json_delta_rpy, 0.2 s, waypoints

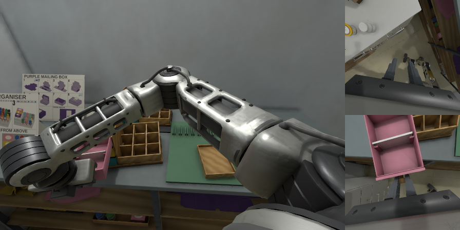R 450 -41 986, 36 -20 -91, -50 -87 -1, 15. L 400 341 1158, 0 0 -100, 0 -100 0, 30. Base. Head -43 31. Camera 106 -61 1357, 63 -58 -52, -68 -73 0

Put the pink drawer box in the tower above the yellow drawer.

{"right": {"position": {"x": 2.3, "y": -2.5, "z": -0.1}, "rotation": {"roll": -0.2, "pitch": -0.2, "yaw": -0.4}, "grip": 0.00}, "left": {"position": {"x": -0.1, "y": 0.0, "z": 0.0}}, "base": {"forward": -0.2, "left": 0.0, "turn_left": 0.0}, "head": {"pan": 0.1, "tilt": 0.0}}
